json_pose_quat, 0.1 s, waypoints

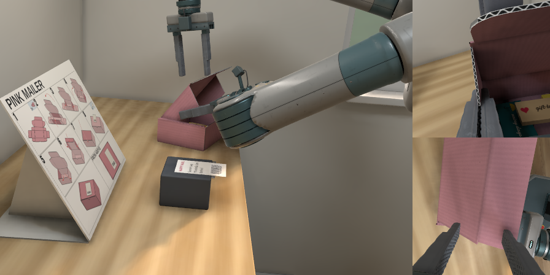R 706 -20 225, -17 0 -99, -99 -1 17, 70. L 715 11 100, 93 0 -37, 0 -100 -1, 2. Base. Camera 153 1226 475, 35 -88 -31, -92 -39 8
{"right": {"position": [0.706, -0.020, 0.225], "rotation": [0.062, 0.707, -0.701, -0.060], "gripper": 0.070}, "left": {"position": [0.715, 0.011, 0.100], "rotation": [0.004, -0.828, 0.005, -0.560], "gripper": 0.002}, "base": [0.000, 0.000, 0.000]}

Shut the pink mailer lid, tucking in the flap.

{"right": {"position": [0.703, -0.019, 0.184], "rotation": [0.063, 0.708, -0.701, -0.061]}, "left": {"position": [0.716, 0.012, 0.099], "rotation": [0.004, -0.836, -0.002, -0.548], "gripper": 0.000}}
